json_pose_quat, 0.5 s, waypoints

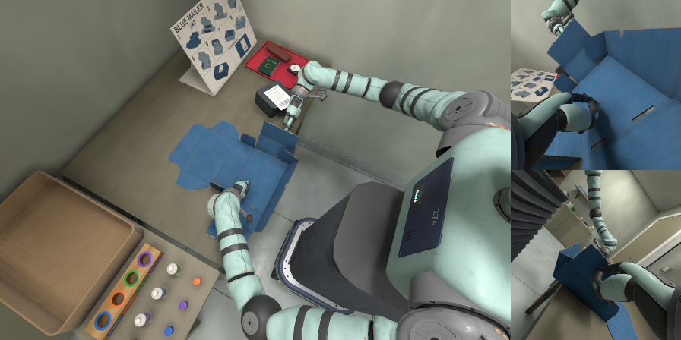R 458 -262 843, 3 37 -93, 8 92 38, 0, tips 28 66 80, 23 91 103, 4 34 54. L 494 32 757, 0 -5 -100, -17 98 -4, 0, tips 28 -66 79, 24 -92 102, 4 -34 54. Base. Camera 354 274 1574, 16 -40 -91, -89 -46 5
{"right": {"position": [0.458, -0.262, 0.843], "rotation": [0.008, 0.042, 0.981, 0.191], "gripper": 0.000, "thumb": [0.028, 0.066, 0.080], "index": [0.023, 0.091, 0.103], "middle": [0.004, 0.034, 0.054]}, "left": {"position": [0.494, 0.032, 0.757], "rotation": [0.002, 0.084, -0.996, 0.023], "gripper": 0.000, "thumb": [0.028, -0.066, 0.079], "index": [0.024, -0.092, 0.102], "middle": [0.004, -0.034, 0.054]}, "base": [0.000, 0.000, 0.000]}

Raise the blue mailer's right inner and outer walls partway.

{"right": {"position": [0.471, -0.236, 0.849], "rotation": [0.000, 0.004, 0.981, 0.192], "thumb": [0.027, 0.067, 0.080], "index": [0.025, 0.095, 0.101], "middle": [0.004, 0.033, 0.054]}, "left": {"position": [0.493, 0.036, 0.745], "rotation": [0.002, 0.083, -0.997, 0.002], "gripper": 0.001, "thumb": [0.028, -0.066, 0.080], "index": [0.022, -0.073, 0.106]}}
